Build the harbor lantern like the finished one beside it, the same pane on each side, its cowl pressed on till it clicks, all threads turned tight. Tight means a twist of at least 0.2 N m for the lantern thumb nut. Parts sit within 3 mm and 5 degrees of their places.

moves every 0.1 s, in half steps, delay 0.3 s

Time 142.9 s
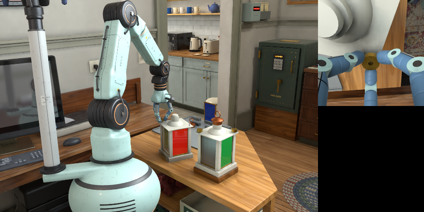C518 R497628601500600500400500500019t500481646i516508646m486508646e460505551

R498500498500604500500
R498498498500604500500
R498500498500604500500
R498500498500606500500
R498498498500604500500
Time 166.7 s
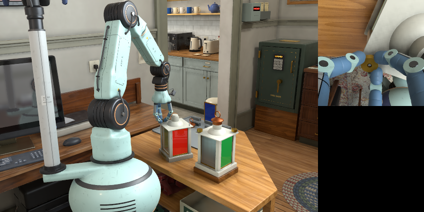C518 R498629601500600500525500403017t500483646i513506646m490515646e460505551

Rt500498500i502502500m498501500
Rt500496500i502503500m495501500
Rt500493499i505506499m491501500
Rt500495500i505507500m490498501
Ri504507500m492497501
Ri502503501m495496501
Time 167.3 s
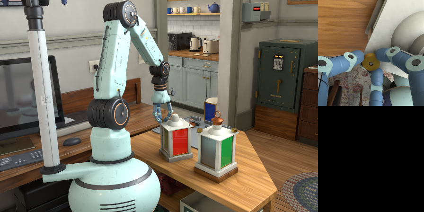C518 R497629601500600500525500403026t500478646i519507646m487517646e460505551

R500502500500482500500i500501500
R500502500500448500500m499498500
R500500500498424500500t500505500i496497500m504496500
R500500500498416500500
R500500500500436500500t500505500i496498500m505497500
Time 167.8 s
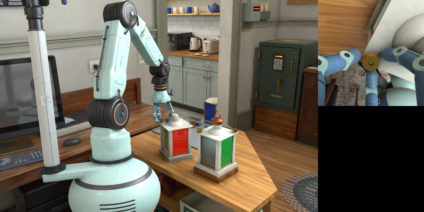C518 R497629601500600500541500409034t500475646i522513647m479513647e460505551

R500500498500470500500t500505500i495498500m505497500
R500500498500492500500t500505500i496498500m505497500
R500500500t500499500i496497500m505497500
Rt500505498i494496497m507496497
Rt500515492i482489489m519489488
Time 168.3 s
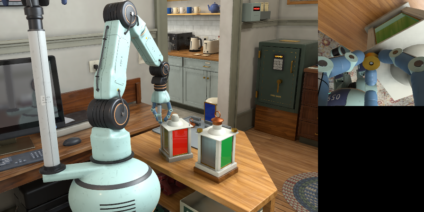C518 R497629601500600500577500436021t500482647i517510647m484509647e460505551

Rt500524486i472484479m528484478
R500500502500512500500t500525485i470483477m530483476
R500498502500534500500i471483478
R502498500500550500500m529486478
R502498500502556500500t500523487m529486479
R502498502502556500500m527485480
